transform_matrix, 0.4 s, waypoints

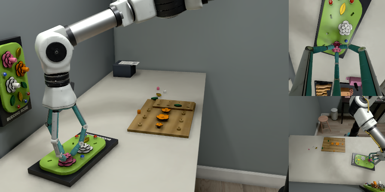R 635 59 840, 0 0 -100, -94 34 0, 22, tips 0 -17 198, 14 8 199, -16 9 199. Base. Camera 243 655 1260, 25 -90 -35, -96 -27 -1
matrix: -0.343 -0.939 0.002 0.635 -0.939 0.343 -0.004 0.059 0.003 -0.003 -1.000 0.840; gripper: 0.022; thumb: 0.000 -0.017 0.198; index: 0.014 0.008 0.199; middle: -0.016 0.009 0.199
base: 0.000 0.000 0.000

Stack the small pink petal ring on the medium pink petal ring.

matrix: -0.343 -0.939 0.001 0.635 -0.939 0.343 -0.003 0.059 0.002 -0.002 -1.000 0.834; gripper: 0.023; thumb: 0.000 -0.018 0.199; index: 0.015 0.009 0.199; middle: -0.017 0.009 0.199
